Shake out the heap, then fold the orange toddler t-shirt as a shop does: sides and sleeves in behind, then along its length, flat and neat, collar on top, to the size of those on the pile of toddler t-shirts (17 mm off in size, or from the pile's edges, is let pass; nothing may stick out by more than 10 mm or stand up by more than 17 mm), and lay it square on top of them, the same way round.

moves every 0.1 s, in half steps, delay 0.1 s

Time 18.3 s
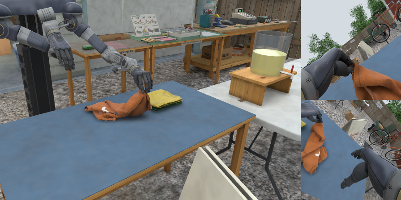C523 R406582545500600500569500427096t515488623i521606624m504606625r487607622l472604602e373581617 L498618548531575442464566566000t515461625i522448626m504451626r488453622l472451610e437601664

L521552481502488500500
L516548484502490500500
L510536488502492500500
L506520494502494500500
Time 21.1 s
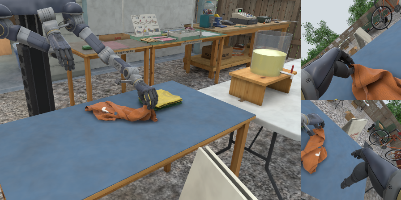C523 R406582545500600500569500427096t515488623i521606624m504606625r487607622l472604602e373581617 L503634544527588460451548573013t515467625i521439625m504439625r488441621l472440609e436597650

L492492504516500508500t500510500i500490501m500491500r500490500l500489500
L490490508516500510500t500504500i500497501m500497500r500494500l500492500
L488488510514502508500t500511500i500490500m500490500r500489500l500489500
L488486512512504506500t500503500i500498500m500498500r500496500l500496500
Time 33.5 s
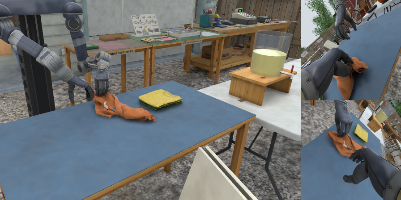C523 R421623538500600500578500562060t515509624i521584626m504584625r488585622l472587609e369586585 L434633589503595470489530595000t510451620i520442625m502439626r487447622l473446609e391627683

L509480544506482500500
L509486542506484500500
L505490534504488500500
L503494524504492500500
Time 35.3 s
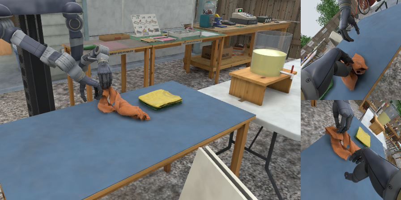C523 R432629554500600500577500564038t516524623i521575625m504578625r488579622l472581609e370588595 L437630598506597475478526594000t510451620i520442625m502439626r487447622l473446609e382627680

R523528541500498500500t499494501i500500501m500497501
R521532537t500498501i500497500r500496500l500496500
R519534534500498500500t500498501m500501501
R515534530500498498500t501508499i500496499m500499500r500497500l500497500
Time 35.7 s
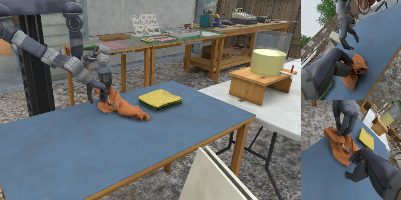C523 R437636562499600500576500565039t515521624i521574625m504576625r488575622l472576609e369590599 L437630598506597475478526594000t510451620i520442625m502439626r487447622l473446609e382627680

R513536526500498498500t500502500i500498500
R511538524t500508498i500495499m500496499l500499500
R509542520t499496501i500500501m500497500
R506542516i500501500
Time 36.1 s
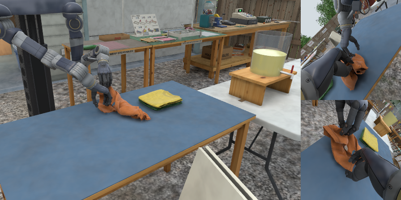C523 R440646568500600500575500566031t515525624i521571625m504573625r488573622l472575609e368593600 L437630598506597475478526594000t510451620i520442625m502439626r487447622l473446609e382627680

R502534510t500494501
R500522506i500501500
R500510504
hold
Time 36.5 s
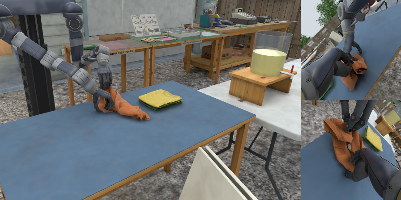C523 R441650569500600500575499566035t515521624i521571625m504571625r488573622l472575609e367594600 L437630598506597475478526594000t510451620i520442625m502439626r487447622l473446609e382627680

hold
Rm500502501
Rt500505500i500497501m500497501r500496500l500495500
Ri500496500m500496500r500495500
Rt500505500i500495500m500495500r500495500l500495500
Rt500505500i500494500m500495500r500495500l500495500
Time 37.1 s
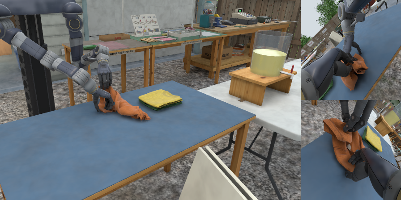C523 R441650570501600501575499566027t515526624i521568625m504568625r488569622l472570609e367594600 L437630598506597475478526594000t510451620i520442625m502439626r487447622l473446609e382627680

Rt500504500i500495500m500495500r500495500l500495500
Rt500504500i500495500m500495500r500495500l500495500
Rt500504500i500494500m500495500r500495500l500495500
Rt500504500i500494500m500495500r500495500l500495500
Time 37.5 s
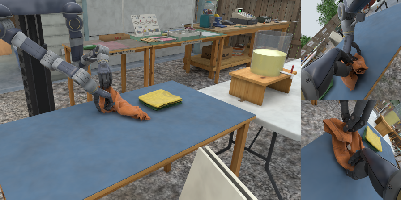C523 R441650570501600501575499566016t515530624i521562626m504562625r488563622l472564609e367594600 L437630598506597475478526594000t510451620i520442625m502439626r487447622l473446609e382627680

Rt500505500i500494500m500495500r500495500l500495500
Rt500505500i500494500m500495500r500495500l501495500
Rt500505500i500494500m500495500r500495500l501495500
Rt499505500i500493500m500495500r500495500l500495500
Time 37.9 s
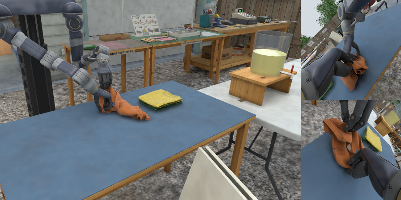C523 R441650570501600501575499566006t516535625i521556626m504556625r488557622l472558609e367594600 L437630598506597475478526594000t510451620i520442625m502439626r487447622l473446609e382627680

Rt499505500i500493499m500495500r500495500l500495500
Rt500506500i500493498m500495500r500495500l500495500
Rt500508499m500494499r500495500l500495500
R494504500t500505499i500497499m500496500r500495500l500496500
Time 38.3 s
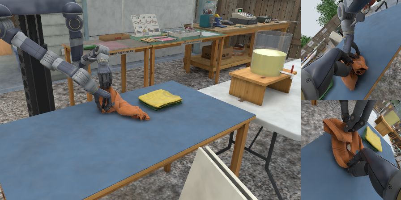C523 R441650570501600501575499566000t515537626i521552626m504551626r488551622l472552609e367594600 L437630598506597475478526594000t510451620i520442625m502439626r487447622l473446609e382627680

Rt502521492i499488495m500496497
Rt504536483i497480491m501492495
Rt506546473i496473487m501488493
hold
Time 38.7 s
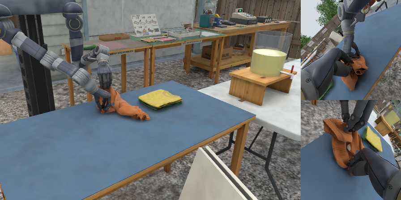C523 R441650569501600500575499566000t516539625i523552626m505550625r488547622l472549609e367594600 L437630598506597475478526594000t510451620i520442625m502439626r487447622l473446609e382627680

hold
hold
Ri496473486
R496502500
R494492498
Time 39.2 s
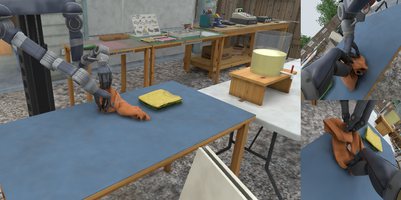C523 R441650570500600500575499566000t515540625i522551626m503549625r488547622l472549609e367594600 L437630598506597475478526594000t510451620i520442625m502439626r487447622l473446609e382627680

R492480498
R488466496
R484454494e508488508
R480450489500504500500
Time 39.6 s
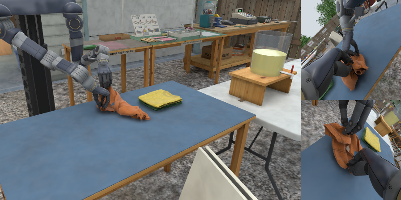C523 R439643568500600500575500566000t515540625i522551626m503549625r488547622l472549609e368593602 L437630598506597475478526594000t510451620i520442625m502439626r487447622l473446609e382627680

R476452487500512500500
R470458485500516500500
R468460485500518500500
R468462483500520502500
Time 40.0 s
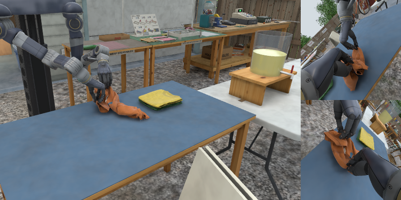C523 R433634565501600500582499557000t515540625i522551626m503549625r488547622l472549609e367594606 L437630598506597475478526594000t510451620i520442625m502439626r487447622l473446609e382627680

R468468483500518502500
R474476485500512500500
R482484490500508500500
R490492496
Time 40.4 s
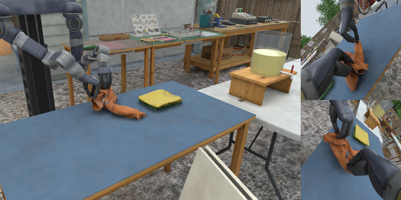C523 R428628562500600500588500548000t515540625i522552626m503549625r488547622l472549609e367595608 L437630598506597475478526594000t510451620i520442625m502439626r487447622l473446609e382627680

hold
hold
hold
R498500490 L498502490
R501500478 L499504476504500500500e548496517
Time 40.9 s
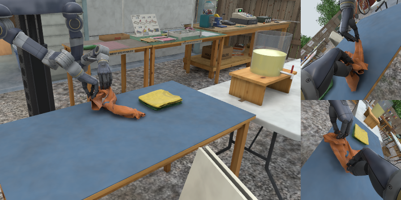C523 R428628561500600500588500548000t515540625i522552626m503549625r488547622l472549609e367595607 L437631597506597475478526594000t510451620i520442625m502439626r487447622l473446609e383627681

R501500466 L499508462506500500500e575492522
R501502458e513482466 L499514454508498502500
R499502454 L497516452508500502500
R495504454 L493518452508500500500
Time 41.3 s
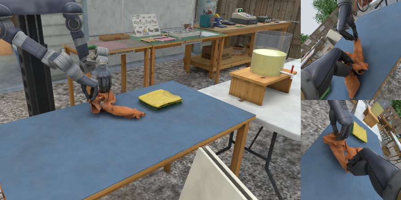C523 R429629552500600500588500548000t515540625i522552626m503549625r488547622l472549609e369592600 L437634588504598481477520595000t510451620i520442625m502439626r487447622l473446609e400625684

R491506456 L491522454508500500500
R489508458 L491526458508500502500
R487512462 L491530464510500502500
R487514468 L491530470508500502500
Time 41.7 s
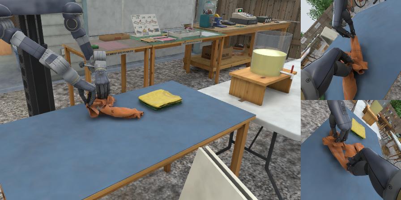C523 R427632542500600500588500548000t515540625i522552626m503549625r488547622l472549609e369590592 L435641578503599489477511597000t510451620i520442625m502439626r487447622l473446609e410622679

R487510476 L493526478506498500500
R488506484 L492518486504498500500
hold
L498500500
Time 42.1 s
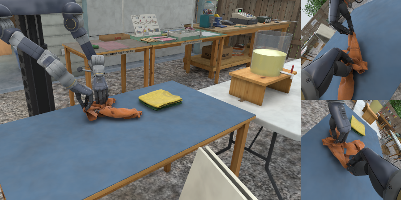C523 R425633539500600500588500548000t515540625i522552626m503549625r488547622l472549609e368590589 L434644575502600491476509597000t510451620i520442625m502439626r487447622l473446609e412621676

R498500502
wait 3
L498500502
L498502502
hold
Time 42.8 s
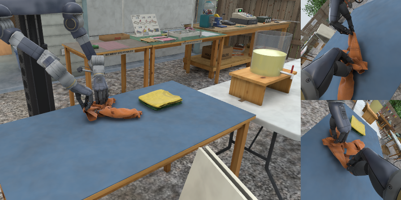C523 R426633539500600500588500548000t515540625i522552626m503549625r488547622l472549609e368591589 L434644575502600491476509597000t510451620i520442625m502439626r487447622l473446609e412621677

hold
R498498500
hold
L498498500t510473484i499522490m503514494l499499500
L498494500t508488494i500512495m502507496r500495500l499494501
L498488504t505507502i499501499m502501498r500492500l499491500
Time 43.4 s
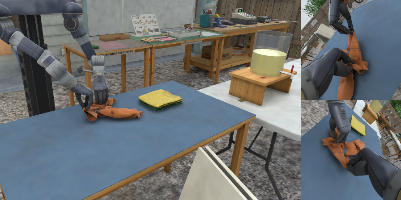C523 R426633539500600500588500548000t515540625i522552626m503549625r488547622l472549609e368591589 L434644575502600491476509597000t512451620i524443625m503439626r487447622l472446609e412621677

L498482508t503525504i497487500m500490499r501486500l500484500
L500478514t504519504i498494500m501498499r500493500l500493500
L500474518t503523502i499487500m500490500r500490500l500490500
L499474520t500513501i500490500m500492500r500490500l501491500
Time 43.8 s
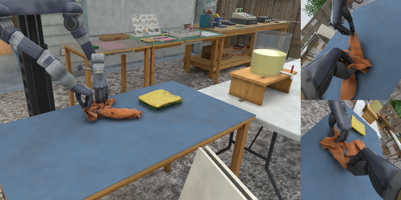C523 R426633539500600500588500548000t515540625i522552626m503549625r488547622l472549609e368590589 L434640577502600491476509597021t515471624i521435625m504434625r487435622l472432610e412621677

L500476518t500508500i500492500
L500476518
L500476518
L502478518
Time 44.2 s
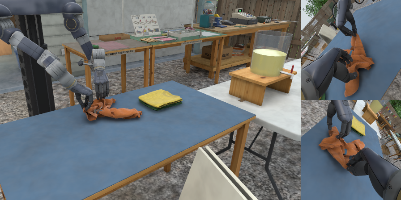C523 R426633539500600500588500548000t515540625i522552626m503549625r488547622l472549609e368590589 L435634581502600491476509597040t515481624i521426625m504426625r488425622l473424610e412621679

L502478518e512494508
L501478520
L501480520
L501480520
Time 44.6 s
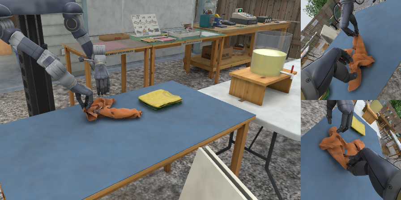C523 R426633539500600500588500548000t515540625i522552626m503549625r488547622l472549609e368590589 L436630585502600491476509597040t515481624i521426625m504426625r488425622l473424610e413620680

L503480520
L503478520
L503480520
L503480520
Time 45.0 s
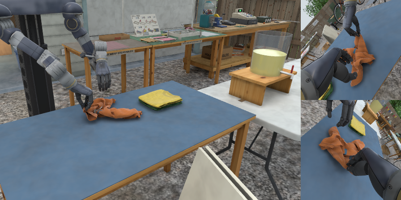C523 R426633539500600500588500548000t515540625i522552626m503549625r488547622l472549609e368590589 L437625590502600491476509597040t515481624i521426625m504426625r488425622l473424610e414620682

L503480522
L503482522
L505482522
L503484520
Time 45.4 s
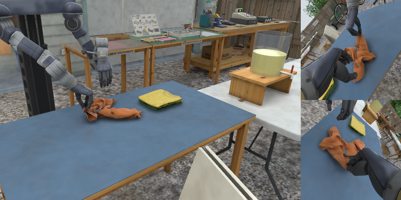C523 R426633539500600500588500548000t515540625i522552626m503549625r488547622l472549609e368590589 L438622594502600491476509597040t515481624i521426625m504426625r488425622l473424610e414619683

hold
hold
L498500500
hold
L500502500
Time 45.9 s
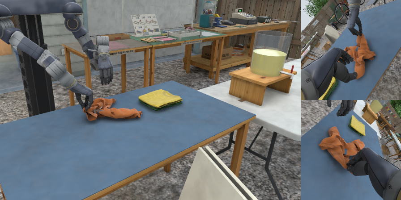C523 R426633539500600500588500548000t515540625i522552626m503549625r488547622l472549609e368590589 L438621596502600491476509597040t515481624i521426625m504426625r488425622l473424610e414619684

L504512500502498500500
L508526502504494500500
L512540502504490502500
L516550500506488502500t500499500m500501500r500501500
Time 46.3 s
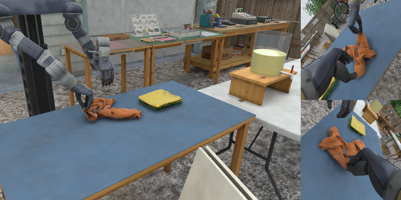C523 R426633539500600500588500548000t515540625i522552626m503549625r488547622l472549609e368590589 L441626596502600494472507596040t515481624i521426625m504426625r488425622l473424610e411621684

L514556500506486502500
L512556500506486502500t500498500i500501500l500501500
L508556498506486500500t499499500e480506501
L504556498506490500500
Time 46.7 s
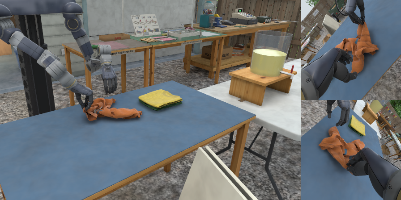C523 R426633539500600500588500548000t515540625i522552626m503549625r488547622l472549609e368590589 L444637596500600498463502593038t516480624i521427625m504427625r488426622l473424610e405623684

L502552498
L500544498
L498532500
L498520500
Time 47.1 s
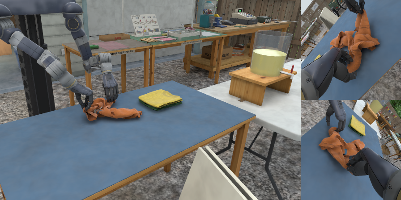C523 R426633539500600500588500548000t515540625i522552626m503549625r488547622l472549609e368590589 L444649596500600500461500592037t515479624i521427625m504427625r488426622l473424610e400624684

hold
hold
Li501499500
Lm500498501
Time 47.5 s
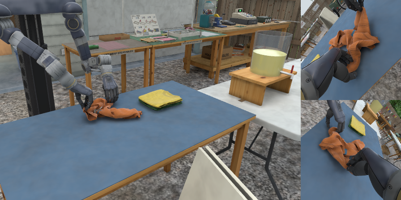C523 R425633539500600500588500548000t515541625i522552626m503549625r488547622l472549609e368590589 L445649596501600499461501592037t515479624i521428625m504428624r488426622l473424610e399625684

Lt500496500i500503500m500503501r500505500l500503500
hold
Lm500504501r500505500l500504500
Lt500496500i500503500m500504500r500505500l500504500
Li500503500m500505500r500505500l500504500
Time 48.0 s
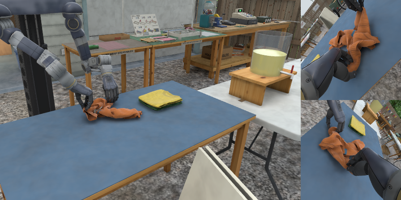C523 R425633539500600500588500548000t515541625i522552626m503549625r488547622l472549609e368590589 L445649596501600499461501592030t515476624i521430625m504431625r488431622l473428610e399625684

Lt500497500i500503500r500505500l500505500
Lt500496500i500503500m500504500r500505500l500505500
Li500503500m500504500r500505500l500506500
Lt500496500r500506500l500506500
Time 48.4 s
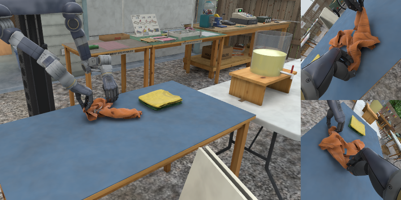C523 R425633539500600500588500548000t515541625i522552626m503549625r488547622l472549609e368590589 L445649596501600499461501592021t515471624i521434625m504436625r488439622l472435610e399625684

Lt500496500i500503501m500504501r500506500l500506500
Lt500496500r500506500l500506500
Lt500496500i500503500m500504500r500506500l500506500
Lt500496500i500505500m500505500r500506500l500506500
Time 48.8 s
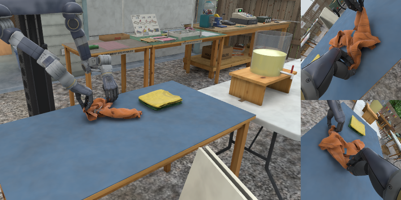C523 R425633539500600500588500548000t515541625i522552626m503549625r488547622l472549609e368590589 L445649596501600499461501592013t515467624i521438625m504440625r488446622l472443610e399625684

Lt500496500i500505500m500505500r500506500l500506500
Lt500495500i500504500r500505499l500506499
Lt500495500i500505500m500504500l501505499
Lt500495500i500505500m500504500
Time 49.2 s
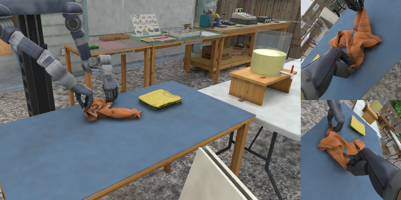C523 R425633539500600500588500548000t515541625i522552626m503549625r488547622l472549609e368590589 L445649596501600499461501592005t515463625i521442625m504444625r487452622l472449609e399625684

Lt500495500i500505500m500504500r500501500
Lt500493499i500506499m500505500
Lt500492499i500507499m500505500
Lt500491497i500505498m500502499
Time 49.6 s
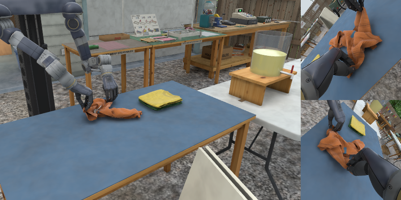C523 R425633539500600500588500548000t515541625i522552626m503549625r488547622l472549609e368590589 L445649596501600499461501592000t515462626i521446626m504447626r487453621l473451609e400625684

Lt502474489i499514494m500506496
Lt504459479i498522490m501511494
Lt506453473i498526487m501513493
hold
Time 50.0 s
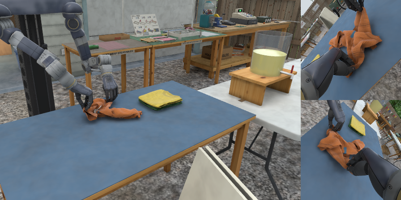C523 R425633539500600500588500548000t515541625i522552626m503549625r488547622l472549609e368590589 L445649596501600499460501592000t516459625i521445627m504448625r487453621l473451609e400625684

Lm501512494
hold
hold
R496496500500504500500 L498496502500502500500
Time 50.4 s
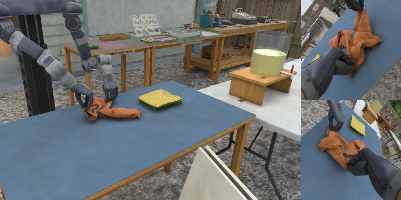C523 R425633539500600500588500548000t515541625i522552626m503549625r488547622l472549609e368590589 L445649596500600499460501592000t516458625i521445627m502452623r487453621l473451609e400625684

R490490500500506500500 L498484502496504498500
R484484500500508500500 L500464502492508498500i497528486
R480478499500510500500 L502448502490510496500
R476474497500512498500 L504444504490510496500
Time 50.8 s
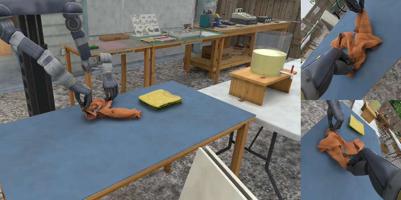C523 R423631539500600500590500543000t515541625i522552626m503549625r488547622l472549609e368591591 L445644596502600495465505593000t517458625i522444627m502452623r487453621l473451609e401624684

R474474495502514496500 L504444502490510498500
R474472495502516494500 L506444500490510498500
R472470495502518492500e504500518 L508444500490510498500
R470468495502520490500e504498518 L510444500492510498500
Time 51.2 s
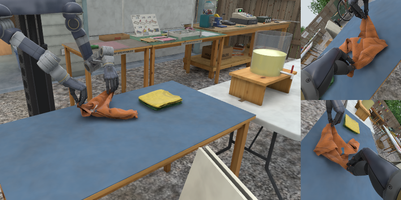C523 R418625538504600501594496533000t515541625i522552626m503549625r488547622l472549609e368592595 L447632596503599487472513595000t517457625i522444627m502453623r487453621l473451609e407622686

R470466495502520490500 L514446498492510498500
R468466495502520490500 L516446496490510498500e546478507
R468466493502520492500 L516448496490510498500e544478507
R468466495502518492500 L518450498490508498500e540478503
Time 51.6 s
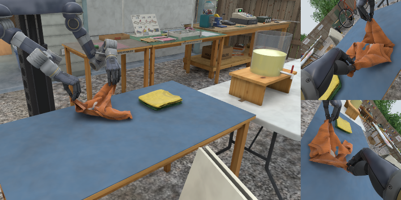C523 R411616536512599501598488516000t515541625i522552626m503549625r488547622l472549609e368592598 L451618595504598480481521596000t517457625i522444627m502453623r487453621l473451609e417617687

R470466495502516492500 L516454496492508498500
R476474495502512494500 L512466496494506498500
R484482498502508496500 L508478498496504500500
L502488500496502500500
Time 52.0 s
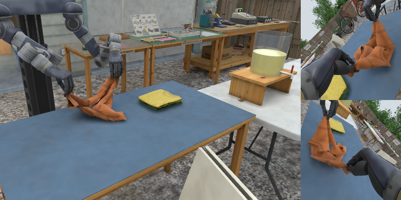C523 R407611535517599501598483507000t515541625i522552626m503549625r488547622l472549609e369592599 L454611594504597475485525596000t517457625i522443627m502453623r487453621l473451609e422614687

R496496500
hold
hold
hold
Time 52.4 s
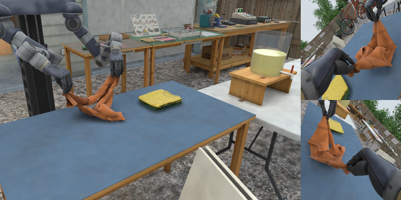C523 R407610535517598501598483506000t515541625i522552626m503549625r488547622l472549609e369592599 L454610594504596474486527595000t517457625i522443627m502453623r487453621l473451609e422614687

R498500500
hold
hold
hold
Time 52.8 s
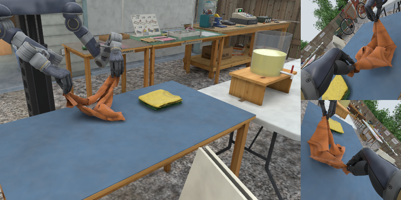C523 R407611535517599501598483506000t515541625i522552626m503549625r488547622l472549609e369592599 L454610594504596474486527595000t517457625i522443627m502453623r487453621l473451609e422614687

hold
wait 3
R492486496500502496500 L502488500
R484472490500504494500 L506474500498498498500
R476458483498506490500 L512458498494496498500
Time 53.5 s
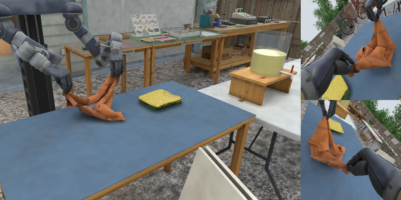C523 R406609534519598501598481505000t515541625i522552626m503549625r488547622l472549609e369591598 L455609594504596474485527595000t517457625i522443627m502453623r487453621l473451609e424613687

R473448479498508486500e512474482 L514446498490496498500
R471440477500510486500 L516438498490496498500
R473438479500510486500 L516436498490496498500
R474438481500510486500 L514436498490496498500
